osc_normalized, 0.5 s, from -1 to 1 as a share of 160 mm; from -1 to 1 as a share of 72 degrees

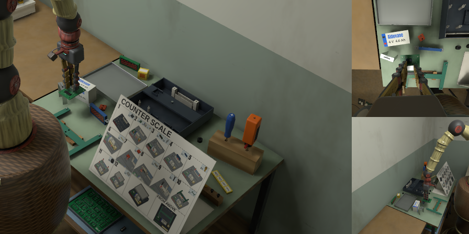R 486 44 147, 0 1 -100, -32 -95 -1, 19. Base. Camera -845 -790 1367, 72 22 -66, 36 -93 8

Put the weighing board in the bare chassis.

[0.351, -0.777, -0.015, 0.002, -0.001, -0.012, 0.83, 0.000, 0.000, 0.000]
